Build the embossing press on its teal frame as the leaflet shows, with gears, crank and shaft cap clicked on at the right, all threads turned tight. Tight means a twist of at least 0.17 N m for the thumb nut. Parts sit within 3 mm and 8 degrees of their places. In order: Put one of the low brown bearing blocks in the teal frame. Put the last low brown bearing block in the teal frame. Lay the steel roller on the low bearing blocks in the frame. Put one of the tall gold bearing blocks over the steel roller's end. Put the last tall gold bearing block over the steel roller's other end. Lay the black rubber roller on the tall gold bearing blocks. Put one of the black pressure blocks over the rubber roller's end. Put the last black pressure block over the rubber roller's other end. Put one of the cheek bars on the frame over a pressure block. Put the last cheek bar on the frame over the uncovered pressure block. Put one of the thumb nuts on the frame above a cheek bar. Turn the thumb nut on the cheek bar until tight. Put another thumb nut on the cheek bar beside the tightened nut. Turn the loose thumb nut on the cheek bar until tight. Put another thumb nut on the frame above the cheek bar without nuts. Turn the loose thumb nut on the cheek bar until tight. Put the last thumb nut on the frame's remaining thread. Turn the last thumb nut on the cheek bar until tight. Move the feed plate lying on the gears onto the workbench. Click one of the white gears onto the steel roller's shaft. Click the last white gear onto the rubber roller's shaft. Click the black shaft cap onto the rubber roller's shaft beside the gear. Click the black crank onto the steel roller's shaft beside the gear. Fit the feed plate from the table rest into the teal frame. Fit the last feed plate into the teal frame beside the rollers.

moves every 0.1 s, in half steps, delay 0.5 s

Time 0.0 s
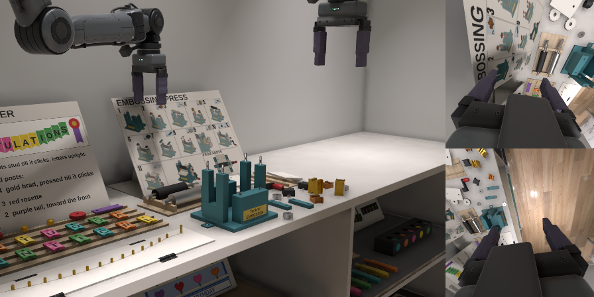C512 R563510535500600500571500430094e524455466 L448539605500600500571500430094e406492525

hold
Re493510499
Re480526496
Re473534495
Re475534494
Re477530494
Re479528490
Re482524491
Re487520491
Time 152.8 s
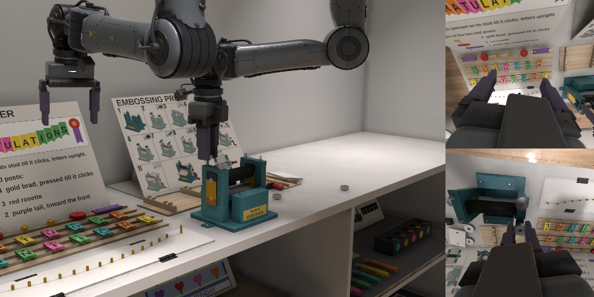C512 R491564542500600500451500413024e570500557 L415542531492599507588503548094e483500464

R500502500
hold
hold
R500502500500528500500
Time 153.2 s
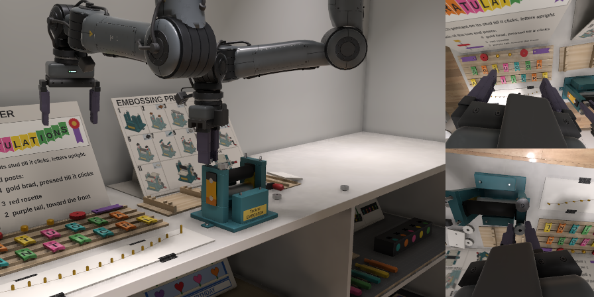C512 R491566542500600500451500413024e570500560 L415542531492599507588503548094e483500464

R500502500500560500500
R498502500500584500500
R498502500500600500500
R498502500500608500500
R498502500500610500500
R498502500500608500500
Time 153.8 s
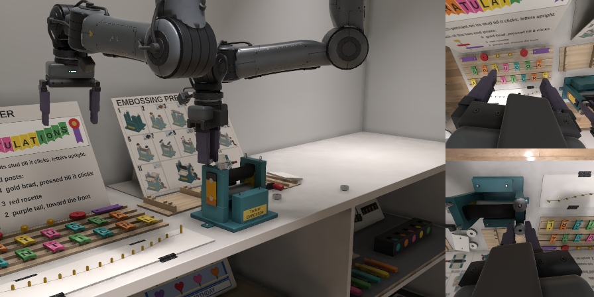C512 R491566542500600500433500425024e571500559 L415542531493599507588503548094e483500464

R500502500500608500500
R500502500500610500500
R500502500500610500500
R500502500500608500500
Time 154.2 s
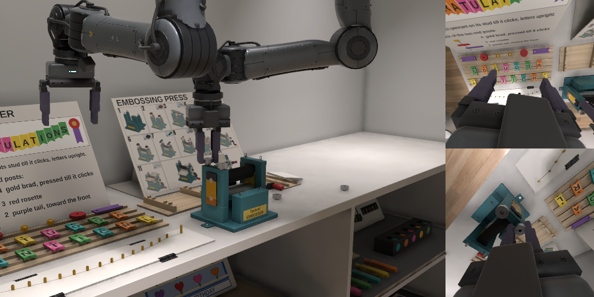C512 R491566542500600500400500495024e576500558 L415542531493599507588503548094e483500464

R500502500500608500500
R500502500500610500500
R500502500500610500500
R500502500500608500500
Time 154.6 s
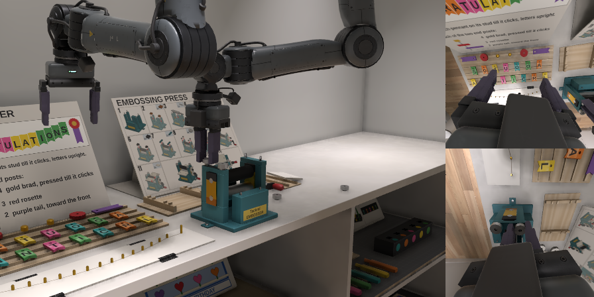C512 R491566542500600500429500571024e579499558 L415542531493599507588503548094e483500464

R500502500500608500500
R500502500500608500500
R500502500500608500500
R500502500500610500500
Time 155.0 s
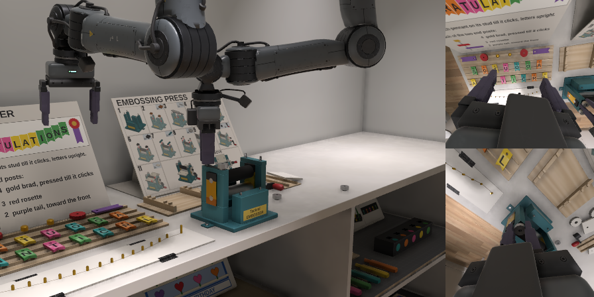C512 R490566542500600500505500600024e579499557 L415542531493599507588503548094e483500464

R500502500500610500500
R500502500500608500500
R500502500500608500500
R500502498500610500500
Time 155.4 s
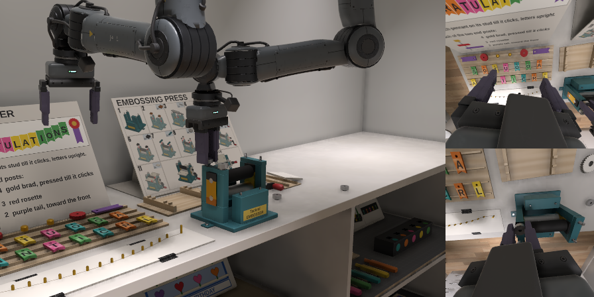C512 R491566542500600500570500572024e578500556 L415542531492599507588503548094e483500464

R500502498500610500500
R500502498500608500500
R500502498500608500500e493500482
R500502498500610500500e503500493
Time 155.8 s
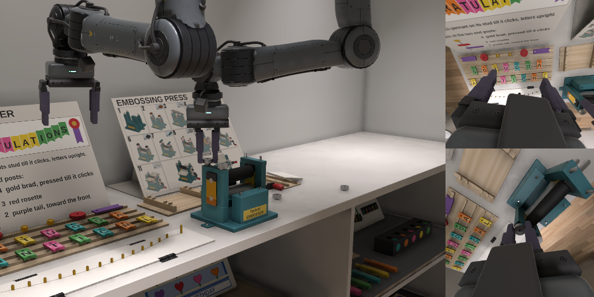C512 R491566542500600500599500486024e574500554 L415542531492599507588503548094e483500464

R500502498500606500500e503500496
R500502498500590500500e504500499
R500502500500568500510
R500502500500538500508
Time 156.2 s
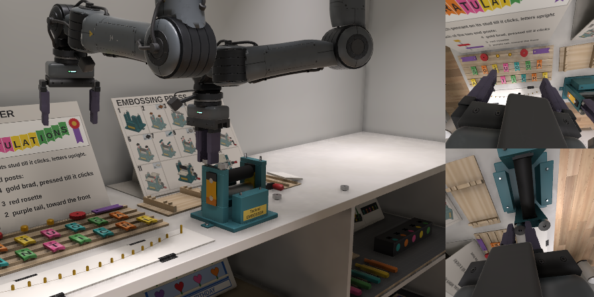C512 R491566542500600500556500417024e570500550 L415542531492599507588503548094e483500464

R500502500500514500500
hold
R498500498500496500500
R498500500500472500500
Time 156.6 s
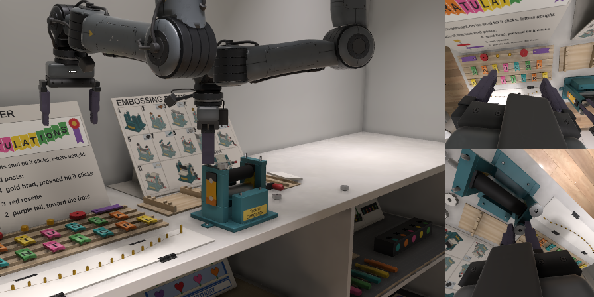C512 R491566542500600500492500400024e570500549 L415542531493599507588503548094e483500464

R500500502500444500500
R500500500500418500500
R500500500500398500500
R500498500500392500500
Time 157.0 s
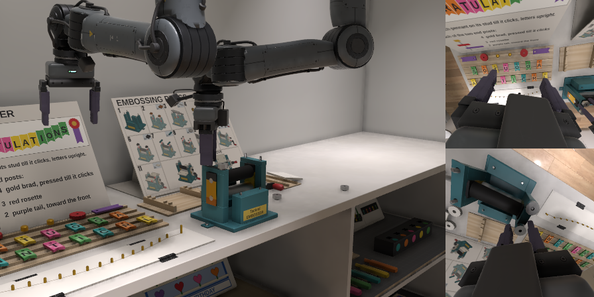C512 R491567542500600500487500401032e569500548 L415542531493599507588503548094e483500464

R500498500500392500500
R498500500498392500500
R500500500498394500500
R500500500498394502500
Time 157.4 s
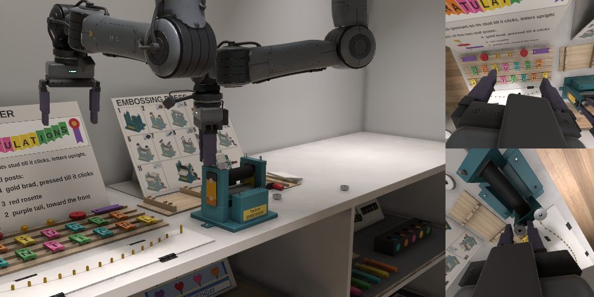C512 R491567542500600500545500411032e572500553 L415542531492599507588503548094e483500464

R502500500498392502500
R500500498500392500500
R498500500500392500500
R500500502500392500500
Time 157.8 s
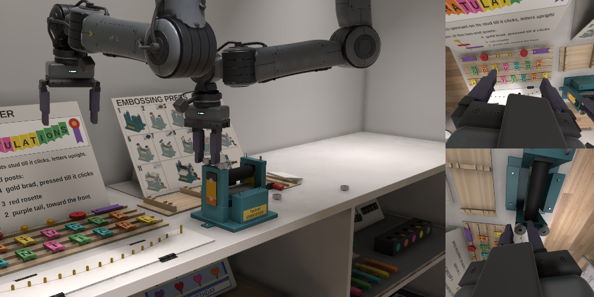C512 R491566542501600500593500464032e575500556 L415542531492599507588503548094e483500464

R500500500500392500500
R500500500500392500500
R500500500498394500500
R500500500498394500500
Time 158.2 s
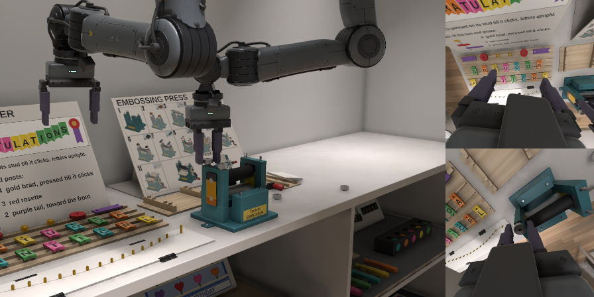C512 R491566542500600500589500546032e579499557 L415542531493599507588503548094e483500464

R500500498500392500500
R500500500500392500500
R500500502500392498500
R498500500500392500500e473504505
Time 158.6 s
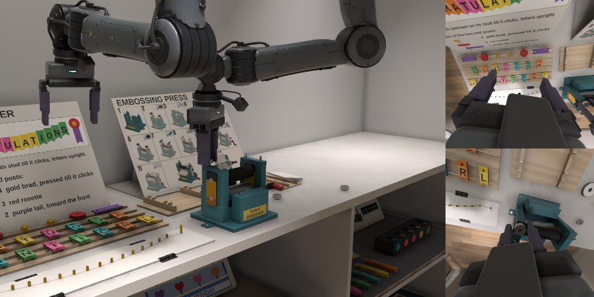C512 R491566542500600500515500599032e579499558 L415542531492599507588503548094e483500464

R498500500500394500500
R500500500500392498500
R500500498500392498500
R500500498498394500500
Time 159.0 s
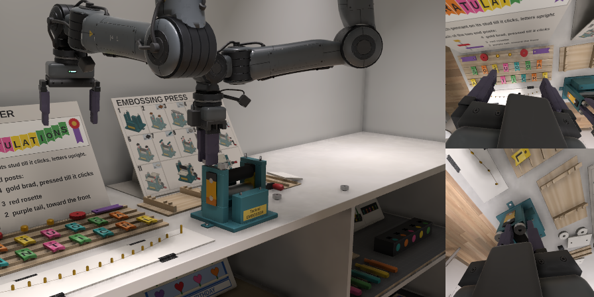C512 R491566542500600500445500583032e578499558 L415542531492599507588503548094e483500464

R500500500498392500500e482500507
R500500502500392500500e493500503
R502502500500392498500e500500498
R502502498500392498500e500500498
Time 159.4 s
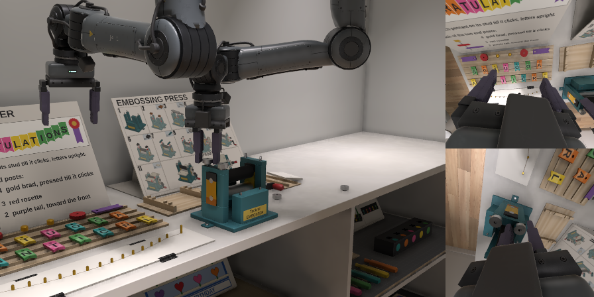C512 R491566542500600501400500504032e570500560 L415542531492599507588503548094e483500464

R500500498500392500500e500500500
R500500500500392500500e500502502
R500500500500394500500e502500498
R500500500500410500500e500500500
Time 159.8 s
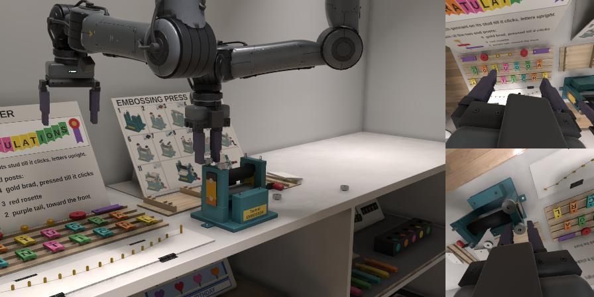C512 R491566542500600500430500429032e568500561 L415542531492599507588503548094e483500464

R500500500500432500500e498500502
R500500502500462500500
R500500500
hold
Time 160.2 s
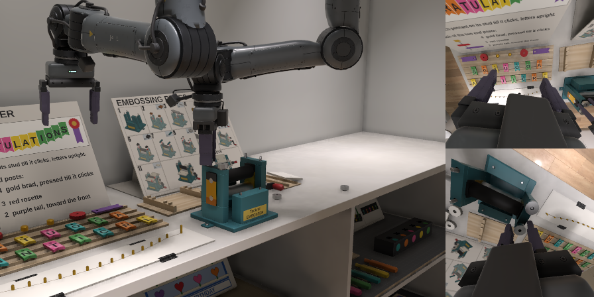C512 R491567542500600500505500400032e568500561 L415542531492599507588503548094e483500464

R500500500500500500500
R500500500500500500486
hold
hold
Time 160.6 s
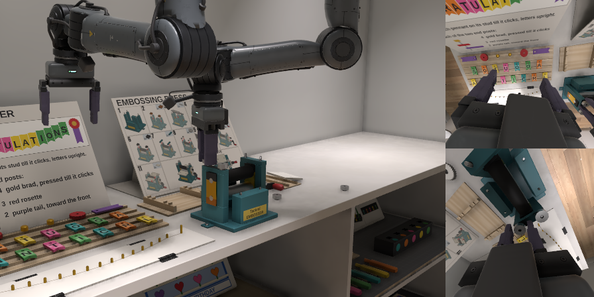C512 R491567542500600500537500407032e567500561 L415542531492599507588503548094e483500464

hold
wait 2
R500500500500504500500
R500500500500528500494
R500500500500556500500
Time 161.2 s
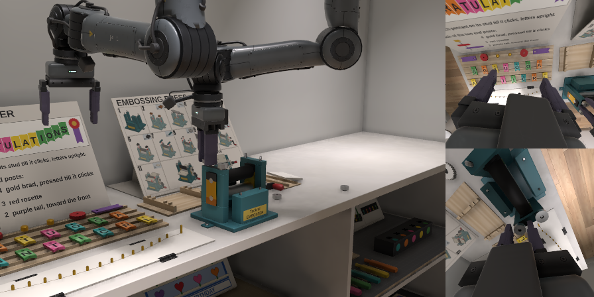C512 R491567542500600500537500407024e567500561 L415542531492599507588503548094e483500464

R500500500500582500500
R500500500500600500500
R500500500500608500500
R500500498500610500500
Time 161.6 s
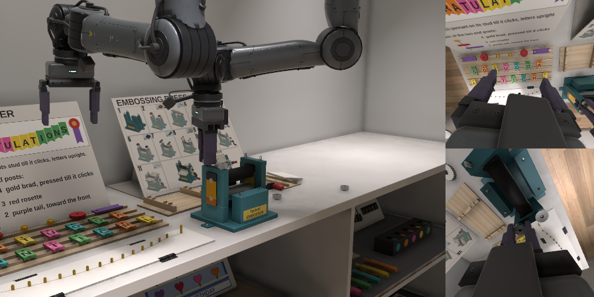C512 R491567542500600500528500404023e568500561 L415542531492599507588503548094e483500464

R500500498500610500500
R500500498500608500500
R500500498500608500500
R500500498500610500500
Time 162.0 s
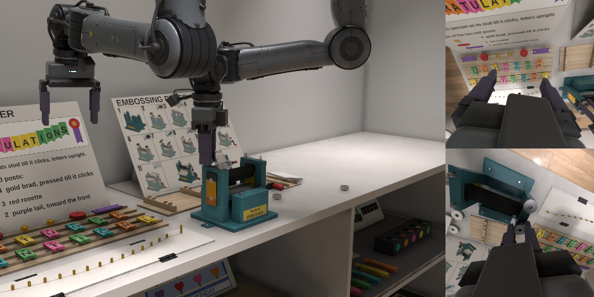C512 R491567542500600500458500409023e573500558 L415542531493599507588503548094e483500464

R500500498500610500500
R500500498500608500500
R500500498500608500500
R498500498500610500500
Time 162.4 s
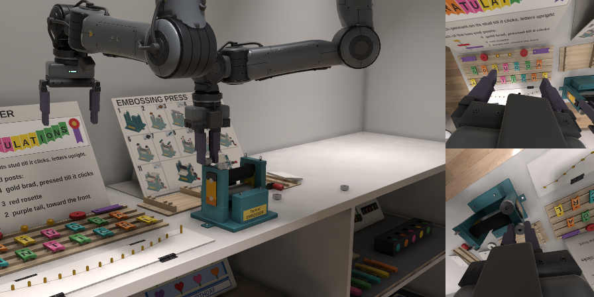C512 R491567542500600500404500470023e577500557 L415542531493599507588503548094e483500464

R498500498500610500500
R498500498500610500500
R498500498500608500500
R498500500500608500500
